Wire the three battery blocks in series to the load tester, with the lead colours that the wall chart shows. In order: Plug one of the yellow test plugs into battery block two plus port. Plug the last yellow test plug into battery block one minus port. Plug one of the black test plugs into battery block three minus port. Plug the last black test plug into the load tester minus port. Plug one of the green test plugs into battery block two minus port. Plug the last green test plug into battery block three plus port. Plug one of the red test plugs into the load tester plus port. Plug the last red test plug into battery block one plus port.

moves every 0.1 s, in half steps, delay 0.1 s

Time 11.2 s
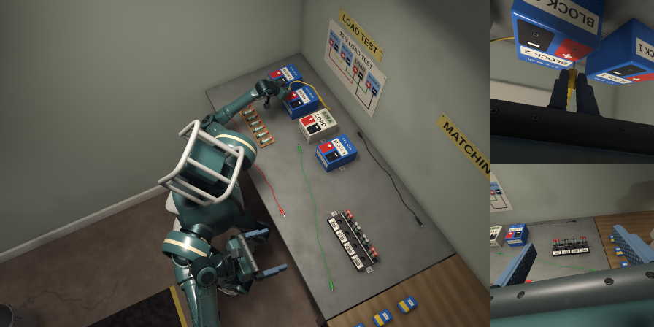C560 R501749323589530534540485410110e450790257 L528834542557568546437500578013e434831495

L498518494
L499514498
L500512500
L500512500
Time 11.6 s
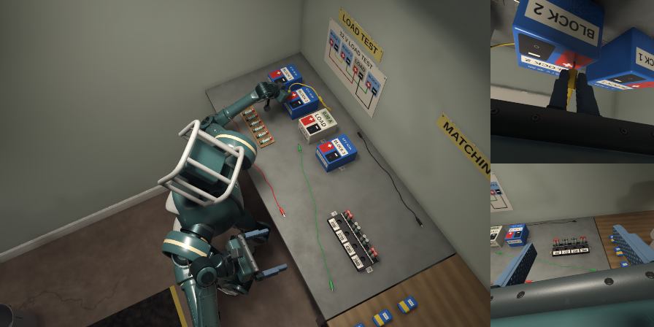C560 R501749323589530534540485410110e450790257 L528837541556569546437500578013e433832493

hold
hold
hold
L500508500
L500516500
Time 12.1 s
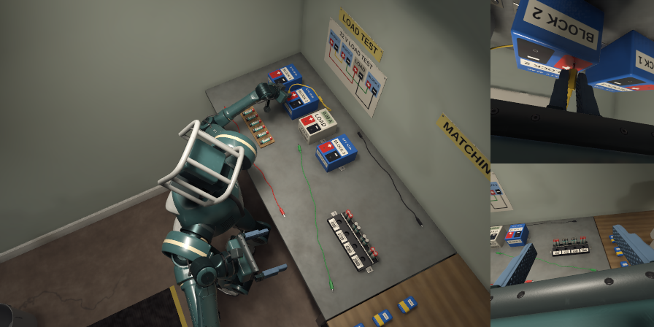C560 R501749323589530534540485410110e450790257 L528838541556569546437500578013e432833493

L500524500
L500528500
L500532500
L500530500
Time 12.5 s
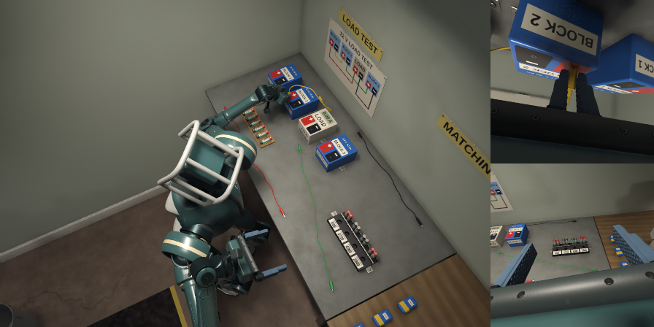C560 R501749323589530534540485410110e450790257 L528841541557568547437499578013e431834491

L500532500
L500530500
L500524500e507504503
L500516500
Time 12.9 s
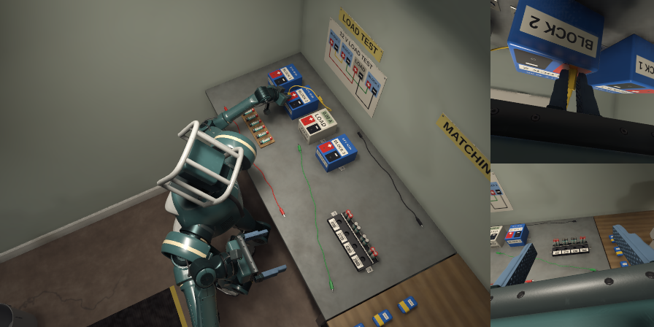C560 R501749323589530534540485410110e450790257 L528841541558566548437499578013e431835490

L500506500
L501500502
L501498502
hold
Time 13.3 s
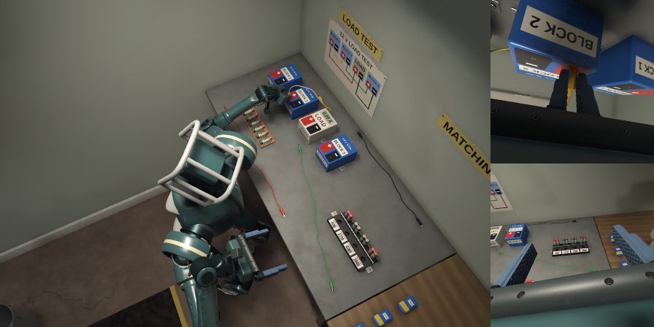C560 R501749323589530534540485410110e450790257 L528841541557568546437500578013e432834491

hold
L500498500500500500517
hold
hold
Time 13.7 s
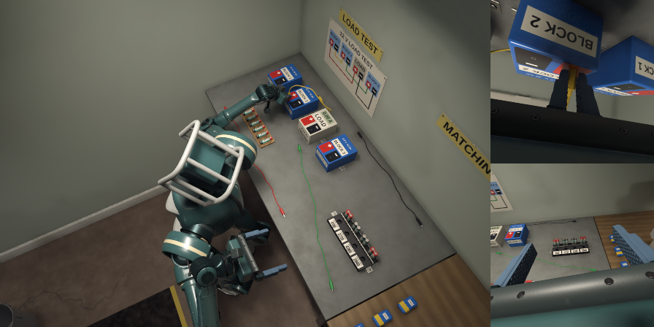C560 R501749323589530534540485410110e450790257 L528841541556569546437500578015e432834492

hold
hold
hold
L498494497
L489482490
